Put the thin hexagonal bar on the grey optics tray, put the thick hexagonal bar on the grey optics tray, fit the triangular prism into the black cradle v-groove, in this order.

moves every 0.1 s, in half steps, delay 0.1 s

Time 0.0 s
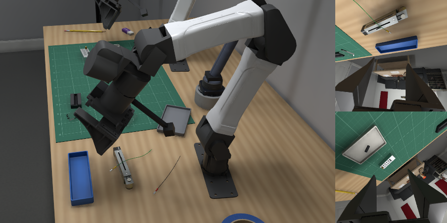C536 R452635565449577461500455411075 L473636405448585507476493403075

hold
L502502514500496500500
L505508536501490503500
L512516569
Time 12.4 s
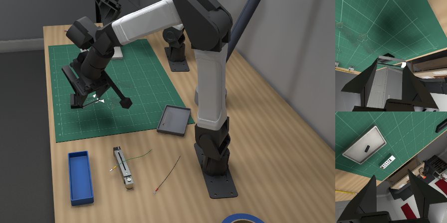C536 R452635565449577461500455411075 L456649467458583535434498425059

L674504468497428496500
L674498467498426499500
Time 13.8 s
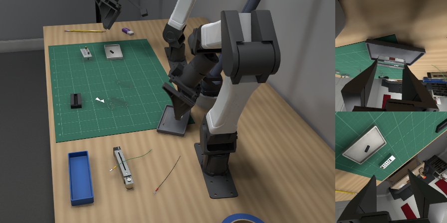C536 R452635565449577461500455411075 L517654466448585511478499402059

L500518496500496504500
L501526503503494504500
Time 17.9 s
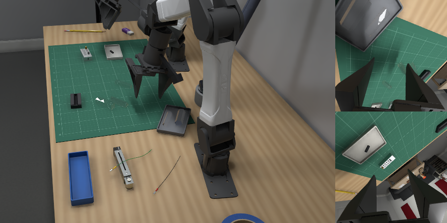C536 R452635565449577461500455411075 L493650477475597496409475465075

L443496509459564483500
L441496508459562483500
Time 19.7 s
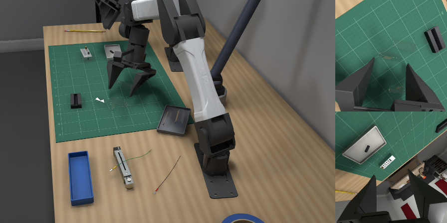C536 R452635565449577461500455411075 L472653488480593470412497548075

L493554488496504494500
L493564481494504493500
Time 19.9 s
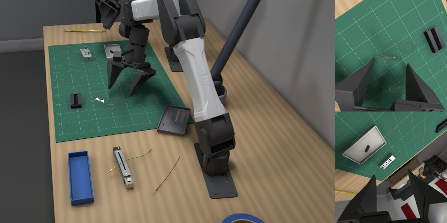C536 R452635565449577461500455411075 L472653488480593470412497548075

L495564478492502494500
L493556481
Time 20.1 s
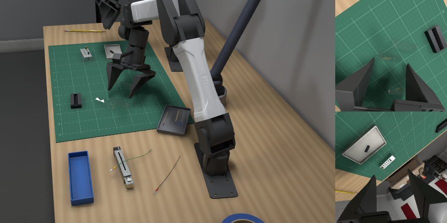C536 R452635565449577461500455411075 L471656487481593470413498549075

L495544487
hold
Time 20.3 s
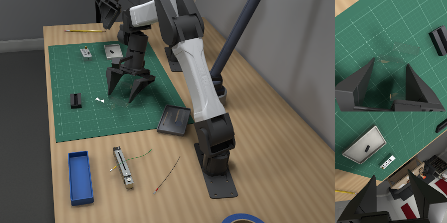C536 R452635565449577461500455411075 L471659485482593468413500549075

hold
hold
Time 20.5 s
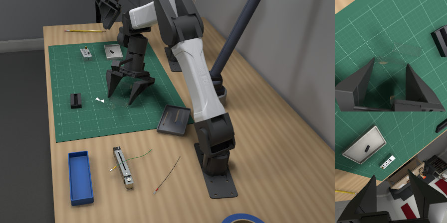C536 R452635565449577461500455411075 L471660485482593468413500549075

hold
hold
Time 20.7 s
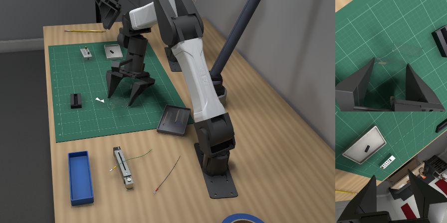C536 R452635565449577461500455411075 L471661486482593468413499549075

L495518491495502497481
hold
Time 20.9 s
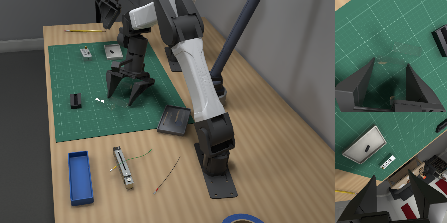C536 R452635565449577461500455411075 L471661486481593469413499549075

hold
L495518491495500497495
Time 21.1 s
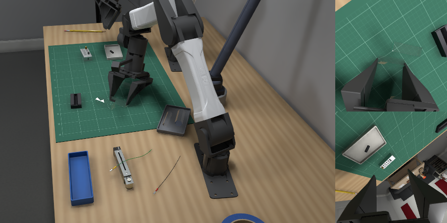C536 R452635565449577461500455411075 L471661486481593469413499549059

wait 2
L497488492496500498500
L497462492500498500500
L498440495503492504500
L496422500510482507500
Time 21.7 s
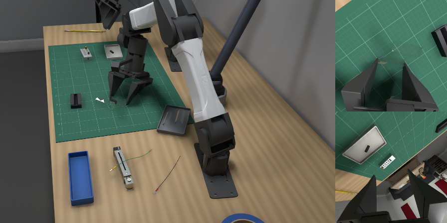C536 R452635565449577461500455411075 L471660485482593468413500549059

L485416508522470515500
L475420515530458521500
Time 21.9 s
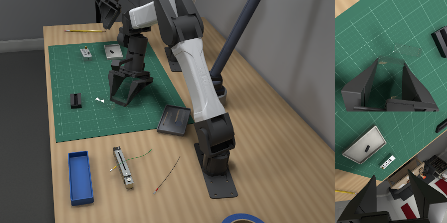C536 R452635565449577461500455411075 L471659485482593467413501549059

L468432512535450525500
L464448510538444527500
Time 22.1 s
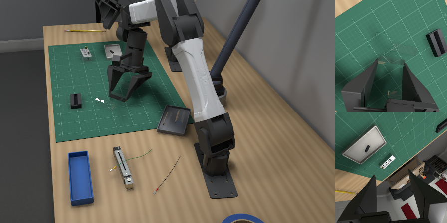C536 R452635565449577461500455411075 L470654486481593470410496544059

L462462506537440528500
L461472504537438530500
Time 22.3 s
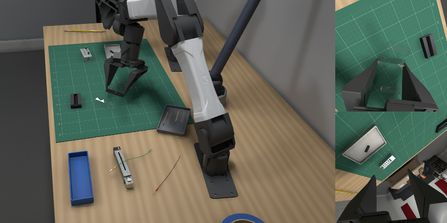C536 R452635565449577461500455411075 L468651486479594474406487531059

L460480501534438531500
L461484497533436533500
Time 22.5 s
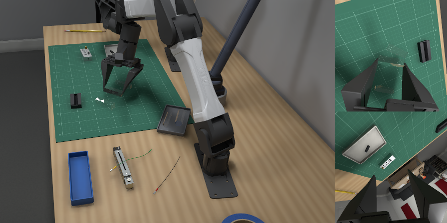C536 R452635565449577461500455411075 L467651486478594476404483523059

L461482497533436533500
L460480497535436534500
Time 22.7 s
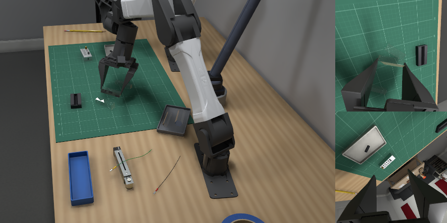C536 R452635565449577461500455411075 L465651486476595478403478510059

L460478497535438534500
L460478497533438533500
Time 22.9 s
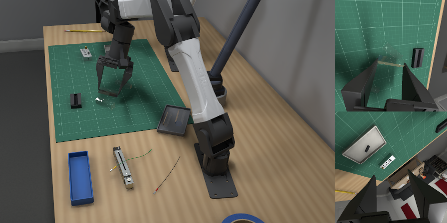C536 R452635565449577461500455411075 L463651486474595481404473496059

L460480497533438533500
L459482498533438533500
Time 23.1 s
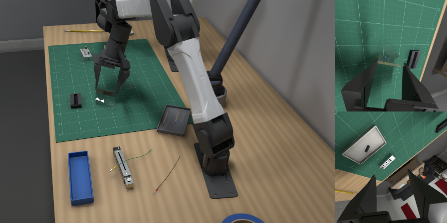C536 R452635565449577461500455411075 L461651485471594483407468483059

L460482497533438533500
L460482497533438533500
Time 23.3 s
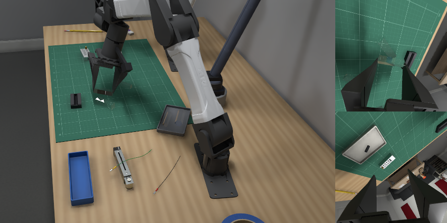C536 R452635565449577461500455411075 L459651485468594485411465470059

L460480497533436533500
L457478498535436534500
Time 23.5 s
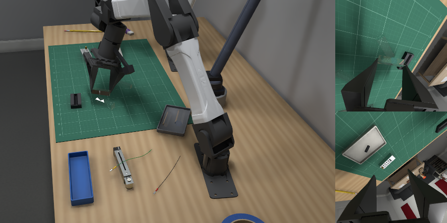C536 R452635565449577461500455411075 L457651485465593486417463458059

L457478498535436534500
L458478496535436534500
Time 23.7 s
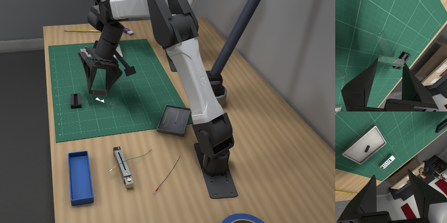C536 R452635565449577461500455411075 L455651485462591487425461447059

L458478496533436533500
L458476496533436533500
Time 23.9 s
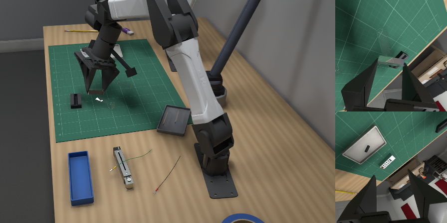C536 R452635565449577461500455411075 L453651485459590488434461436059

L458476496533436533500
L458478496535436534500
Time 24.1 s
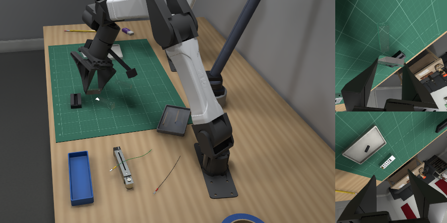C536 R452635565449577461500455411075 L451651485455589488445462426059

L457478493535436534500
L457478493535436534500
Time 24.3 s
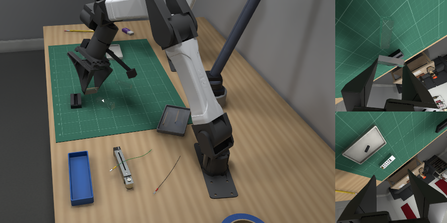C536 R452635565449577461500455411075 L448650485452587487459465416059

L456476495535436534500
L455476497535438534500
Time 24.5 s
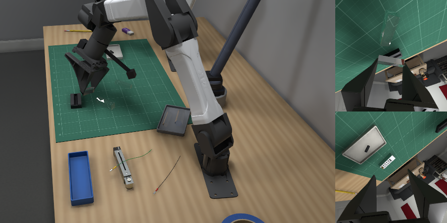C536 R452635565449577461500455411075 L447651484450585487468467411059

L456478495535438534500
L457482493533438533500
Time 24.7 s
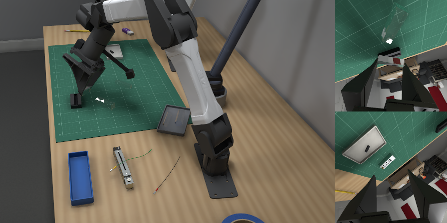C536 R452635565449577461500455411075 L445650484447583486480471406059

L458496491530438531500
L460510490527442528500
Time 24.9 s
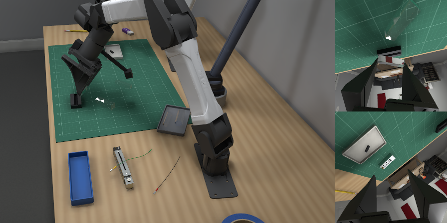C536 R452635565449577461500455411075 L442651484444581484495477403059

L466518488522448524500
L471524486518456519500
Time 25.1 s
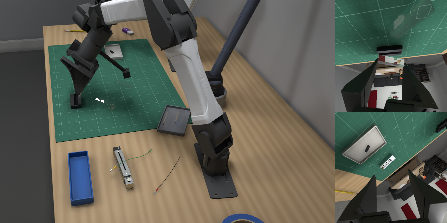C536 R452635565449577461500455411075 L441651484442580482505482402059

L477526487
L484524488507476510500
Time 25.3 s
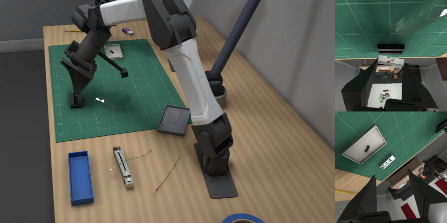C536 R452635565449577461500455411075 L439652484441578480516488402059

hold
hold
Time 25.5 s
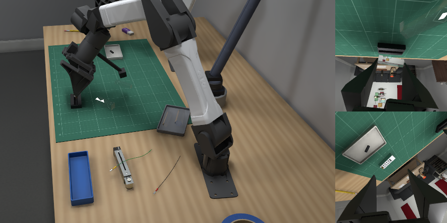C536 R452635565449577461500455411075 L438652484440577480520490403059

hold
hold
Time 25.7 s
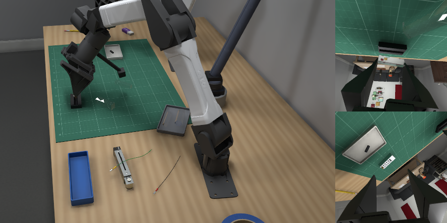C536 R452635565449577461500455411075 L438652484440577479522491403059

L493526488495498502500
L491530487495500502500
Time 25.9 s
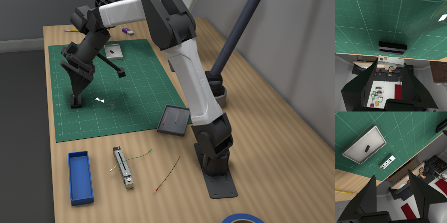C536 R452635565449577461500455411075 L438652484439577479523492403059

L493538486493500501500
L494544484
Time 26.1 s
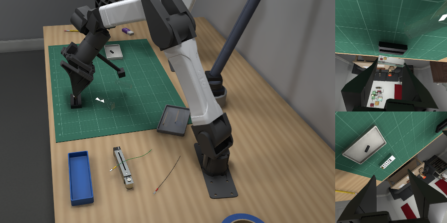C536 R452635565449577461500455411075 L438652484439577479523492403059

L495542487
L496540489494500499500
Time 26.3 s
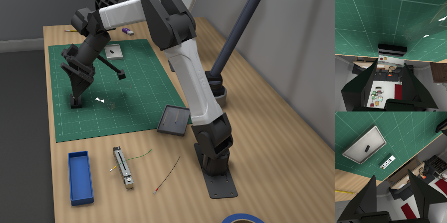C536 R452635565449577461500455411075 L438654484439576479522491403059

L498536490
L497532492
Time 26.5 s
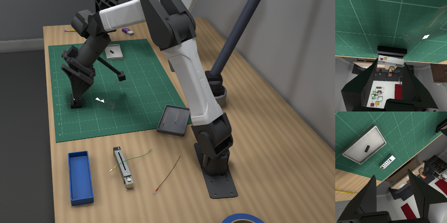C536 R452635565449577461500455411075 L438655484439576479522491403059

L497526492
hold
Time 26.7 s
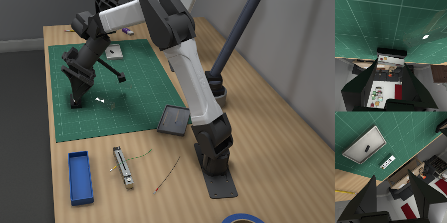C536 R452635565449577461500455411075 L438656484439576479522491403059

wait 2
L493512497496500500500
L490504502496502503500
L490504507
L493506510495504502500
L495516511
L497522512497502501500
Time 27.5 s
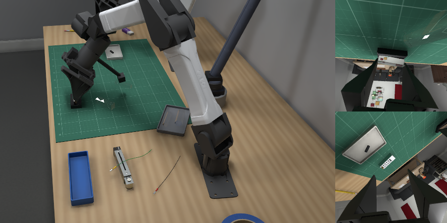C536 R452635565449577461500455411075 L438656484439576479522491403059

L490512513507500503500
L484498515517498506500
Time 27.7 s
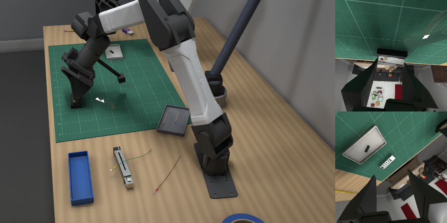C536 R452635565449577461500455411075 L438656484439576479522491403059

L487496509523496508500
L496500500524496505500
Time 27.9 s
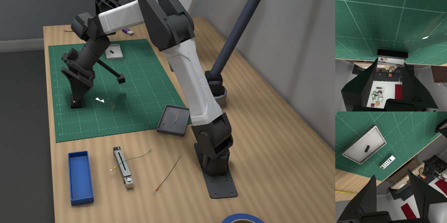C536 R452635565449577461500455411075 L437657485438576480522493403059

L502498496522496504500
L501494494
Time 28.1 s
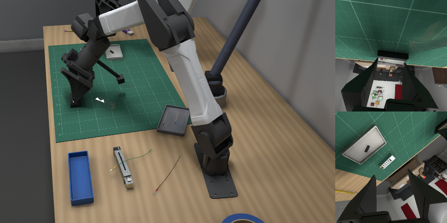C536 R452635565449577461500455411075 L437658485438576482522495403059

L500492496
hold
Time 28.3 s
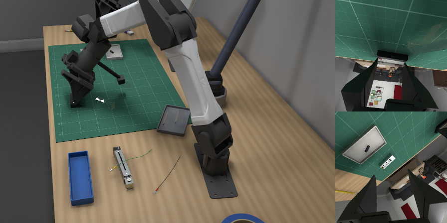C536 R452635565449577461500455411075 L437658485437576484523499403059

hold
L498490499508498502516
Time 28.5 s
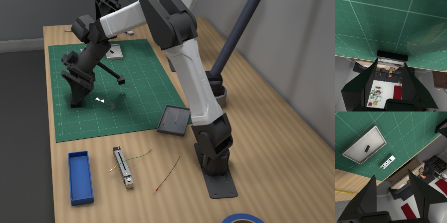C536 R452635565449577461500455411075 L437658484437576485523500403059

hold
hold
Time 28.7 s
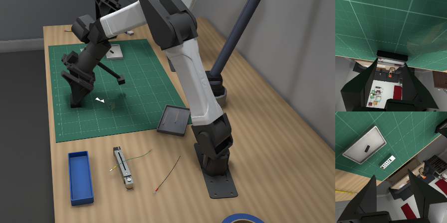C536 R452635565449577461500455411075 L437658485437576485523500403075

hold
L499482497505498503500
